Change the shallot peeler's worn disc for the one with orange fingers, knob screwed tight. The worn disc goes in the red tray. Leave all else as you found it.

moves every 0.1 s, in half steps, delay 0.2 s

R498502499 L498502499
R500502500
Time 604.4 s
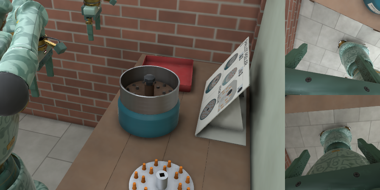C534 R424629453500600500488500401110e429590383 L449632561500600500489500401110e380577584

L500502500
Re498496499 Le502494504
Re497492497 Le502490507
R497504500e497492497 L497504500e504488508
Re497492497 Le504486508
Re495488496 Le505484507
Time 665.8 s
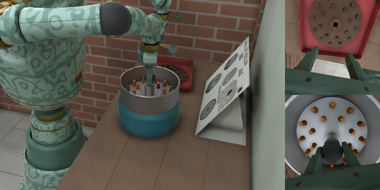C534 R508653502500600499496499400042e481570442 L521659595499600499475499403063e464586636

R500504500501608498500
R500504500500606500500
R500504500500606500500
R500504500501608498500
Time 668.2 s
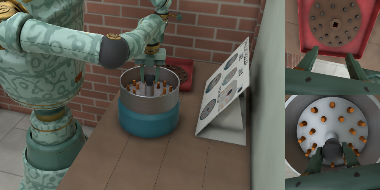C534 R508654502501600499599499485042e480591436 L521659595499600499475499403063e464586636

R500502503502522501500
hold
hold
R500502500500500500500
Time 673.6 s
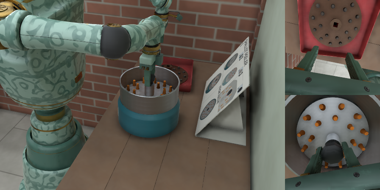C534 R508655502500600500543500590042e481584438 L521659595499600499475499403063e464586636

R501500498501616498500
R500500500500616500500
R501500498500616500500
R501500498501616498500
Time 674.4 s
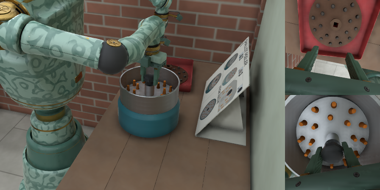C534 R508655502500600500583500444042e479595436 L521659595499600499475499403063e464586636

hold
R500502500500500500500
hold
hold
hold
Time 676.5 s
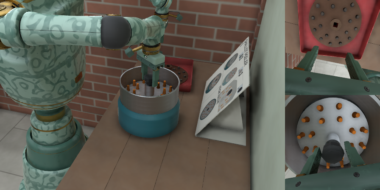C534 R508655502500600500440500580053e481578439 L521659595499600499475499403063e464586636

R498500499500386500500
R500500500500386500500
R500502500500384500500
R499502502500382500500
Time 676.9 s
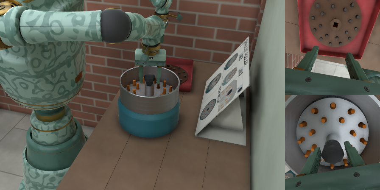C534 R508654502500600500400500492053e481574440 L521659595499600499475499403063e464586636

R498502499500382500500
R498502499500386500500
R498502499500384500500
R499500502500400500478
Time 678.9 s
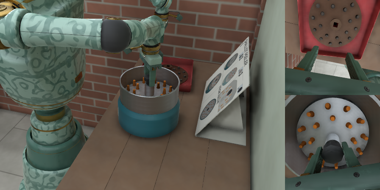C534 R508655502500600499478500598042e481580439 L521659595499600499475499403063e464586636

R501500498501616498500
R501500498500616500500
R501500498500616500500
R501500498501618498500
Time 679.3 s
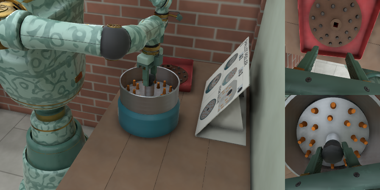C534 R508655502500600500562500578042e481584437 L521659595499600499475499403063e464586636

R501500498500616500500
R501500498500616500500
R501500498501616498500
R501500498501608498500
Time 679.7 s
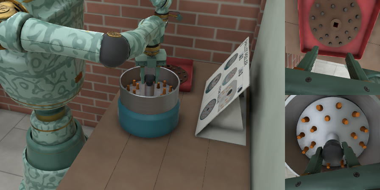C534 R508655502500600500599500511042e480589437 L521659595499600499475499403063e464586636

R501500498500566500500
R501500498500522500500
hold
hold
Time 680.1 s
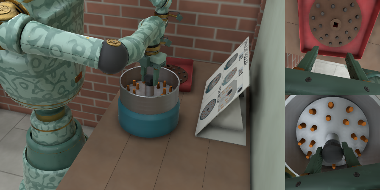C534 R508655502500600500580500441042e479594436 L521659595499600499475499403063e464586636

R501500498501450498511
R501500498501400498500
R501500498500382500500
R499502502500380500500
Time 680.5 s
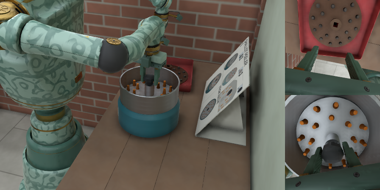C534 R508655502500600500593500462053e479593436 L521659595499600499475499403063e464586636

R497502500500384500500
R497502500500384500500
R498502499500384500500
R500500500501384498500
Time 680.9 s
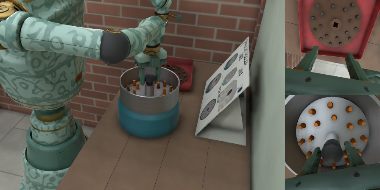C534 R508655502500600500586500550053e480587437 L521659595499600499475499403063e464586636

R499500502501384498500
R497502500498384499500
R498502499498384499500
R500500500500384500500
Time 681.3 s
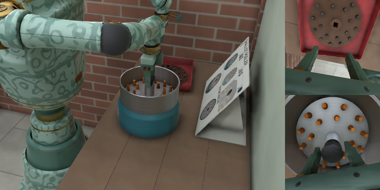C534 R508655502500600500515500599053e481582438 L521659595499600499475499403063e464586636

R500502500502384501500
R500502500500384500500
R498502499500384500500
R498500499500384500500
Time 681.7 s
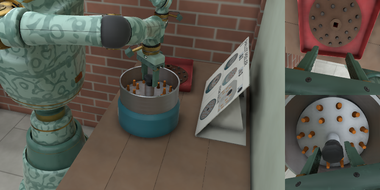C534 R508655502500600500431500573053e481577439 L521659595499600499475499403063e464586636

R500502500500384500500
R500502500500384500500
R498502499500384500500
R497500500500384500500
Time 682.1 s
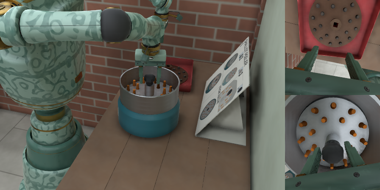C534 R509655502500600500400500492053e481574441 L521659595499600499475499403063e464586636

R500500500500384500500
R500502500500384500500
R497502500500386500500
R498502499500400500478
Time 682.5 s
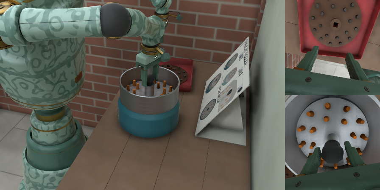C534 R509655502501600500444500417053e481571442 L521659595499600499475499403063e464586636

R500502500499482502500
R498502499499572502500e501510498
R498502499500610500500
R498502499499616502500
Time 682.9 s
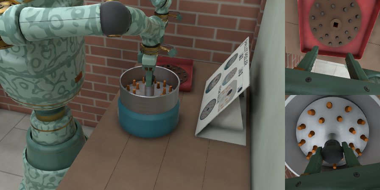C534 R508655502500600500478500403043e481570442 L521659595499600499475499403063e464586636

R498502499499616502500
R500502500500618500500
R500502500500616500500
R500502500500616500500
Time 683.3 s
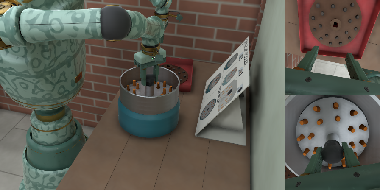C534 R508655502501600500410501457043e481572441 L521659595499600499475499403063e464586636

R500502500500616500500
R500502500502616501500
R500502500502618501500e501522493
R500502500502618501500
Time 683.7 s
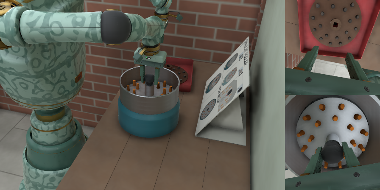C534 R508655502501600500410501543043e481575440 L521659595499600499475499403063e464586636

R500502500502616501500
R500502500500616500500
R500500500500616500500
R500500500501616498500
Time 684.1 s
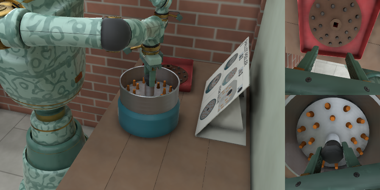C534 R508655502500600499478501597043e481579439 L521659595499600499475499403063e464586636

R501500498501616498500
R501500498501616498500
R501500498501618498500
R501500498501618498500
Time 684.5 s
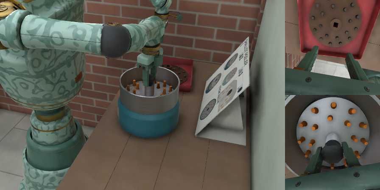C534 R508655502500600499562501579043e481583438 L521659595499600499475499403063e464586636

R501500498501618498500
R501500498501618498500
R501500498501616498500
R501500498501608498500e494532498
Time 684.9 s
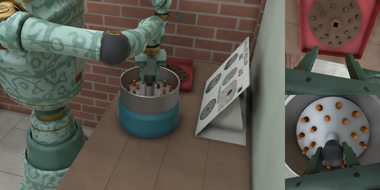C534 R508655502500600499600500499043e480588437 L521659595499600499475499403063e464586636

R501500498501566498500
R501500498501522498500
hold
hold
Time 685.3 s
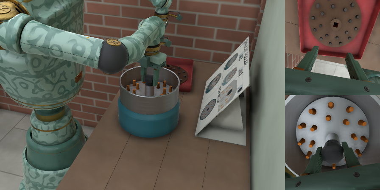C534 R508655502500600500580500441043e479594436 L521659595499600499475499403063e464586636

R500502500500500500500
hold
hold
hold
R501500498501448498511
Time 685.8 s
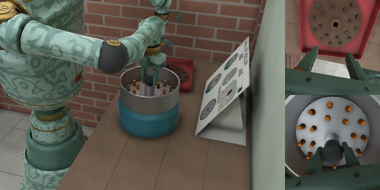C534 R508655502500600500579500439043e479594437 L521659595499600499475499403063e464586636

R501500498501396498500
R500502500500382500500
R497502500500384500500
R497500500500384500500
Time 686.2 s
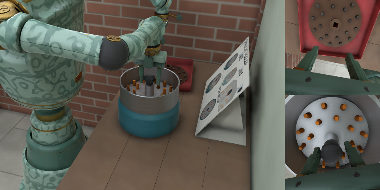C534 R509655502500600500599500485054e480592436 L521659595499600499475499403063e464586636

R497500500500384500500
R500502500500384500500
R500502500500384500500
R500502500501384498500
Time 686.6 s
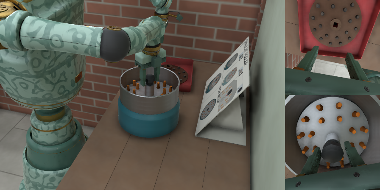C534 R508655502500600500573500568054e481585437 L521659595499600499475499403063e464586636

R498502499501384498500
R498502499500384500500
R500500500500384500500
R499502502500382500500
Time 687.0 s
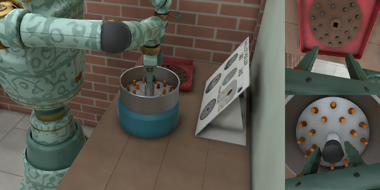C534 R508655502500600500493500600054e481580438 L521659595499600499475499403063e464586636

R497502500500384500500
R498500499500384500500
R500500500500384500500
R500502500500384500500
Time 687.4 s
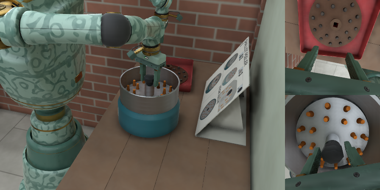C534 R508655502500600500417500556054e481576440 L521659595499600499475499403063e464586636

R498502499500384500500
R498502499500384500500
R500502500500384500500
R500502500500384500500
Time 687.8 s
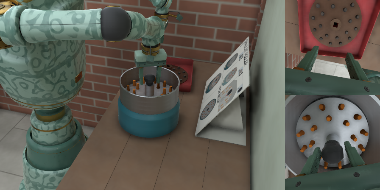C534 R508655502500600500405500470054e481573441 L521659595499600499475499403063e464586636

R500500500500384500500
R497502500500384500500
R497502500499400502478
R500502500499484502500
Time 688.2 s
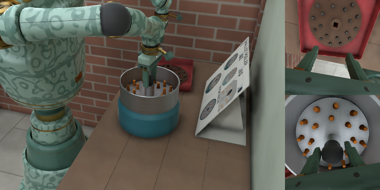C534 R509655502501600500454500411054e481571442 L521659595499600499475499403063e464586636

R500502500500572500500
R501502498500610500500e501514490
R501502498500618500500
R501502498500616500500
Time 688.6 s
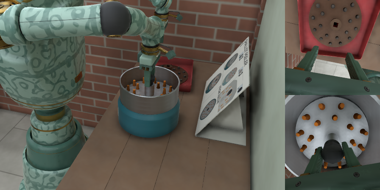C534 R508655502500600500468500405043e481570443 L521659595499600499475499403063e464586636

R501502498500616500500
R501502498500618500500
R501502498500618500500
R501502498500616500500
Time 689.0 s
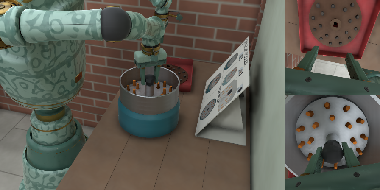C534 R508655502500600500403500477042e481573441 L521659595499600499475499403063e464586636

R501502498500616500500
R501502498500618500500
R501502498500616500500
R501500498500616500500
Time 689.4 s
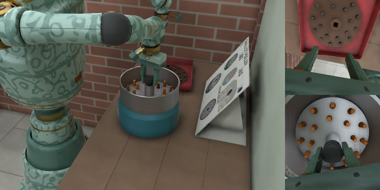C534 R508655502500600500422500562042e481576440 L521659595499600499475499403063e464586636

R500500500500616500500
R500500500500616500500e498522493
R500500500500616500500
R500500500500616500500
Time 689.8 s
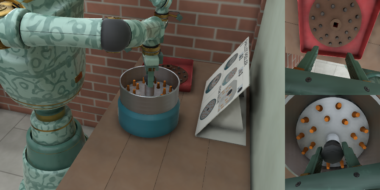C534 R508655502500600500501500600042e481579439 L521659595499600499475499403063e464586636

R500500500500616500500
R500500500500616500500
R500500500500616500500
R500500500500616500500
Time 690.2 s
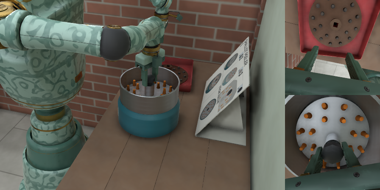C534 R508655502500600500579500562042e481584437 L521659595499600499475499403063e464586636

R500500500500616500500
R500500500502616501500
R500500500502610501500
R500502500500486500500
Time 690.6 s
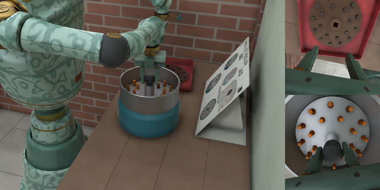C534 R508656502500600499599500489042e480590437 L521659595499600499475499403063e464586636

hold
hold
hold
hold
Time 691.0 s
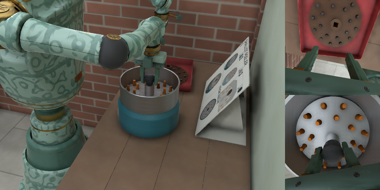C534 R508656502500600500596500471042e480591437 L521659595499600499475499403063e464586636

R500502500498506499500
R500502500498520499500
R500502500500534497500
R500502500501536498500
R498502499500526500500
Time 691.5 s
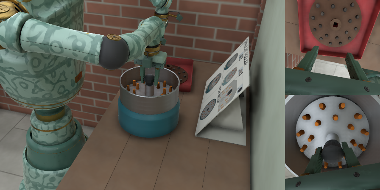C534 R508656502500600499594500465043e480591437 L521659595499600499475499403063e464586636

hold
hold
R498502499500508500527
hold
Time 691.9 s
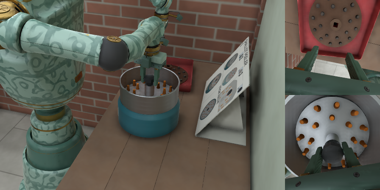C534 R508656502500600500589500455042e480592436 L521659595499600499475499403063e464586636

hold
hold
hold
hold
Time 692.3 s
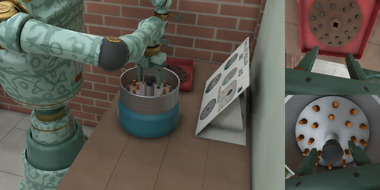C534 R508656502500600499588500453070e479592436 L521659595499600499475499403063e464586636

R500498500
R500478500
R497452500
R492430501
R485420503
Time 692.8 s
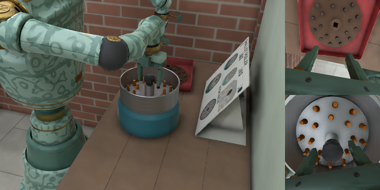C534 R508653502500600500588500452070e480591436 L521659595499600499475499403063e464586636

R476420506
R468428507
R472444505
R479462503
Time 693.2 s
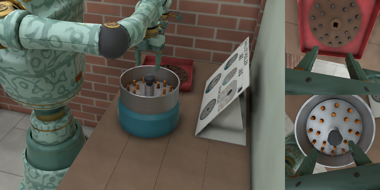C534 R506639502501600500588499452070e480581435 L521659595499600499475499403063e464586636

R489482501
R497496500
hold
hold
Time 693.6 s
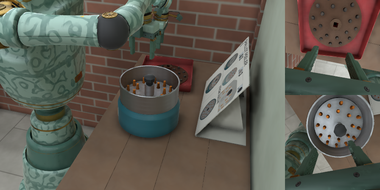C534 R501627503501600500588499452070e480575434 L521659595499600499475499403063e464586636

hold
hold
hold
hold
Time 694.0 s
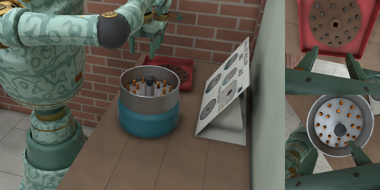C534 R501627503500600500588500452070e480575435 L521659595499600499475499403063e464586636

hold
hold
hold
hold
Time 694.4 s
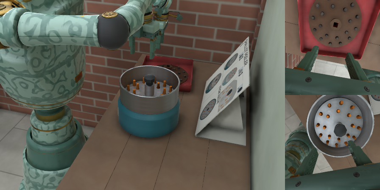C534 R501627503500600500588500452070e480575435 L521659595499600499475499403063e464586636

done
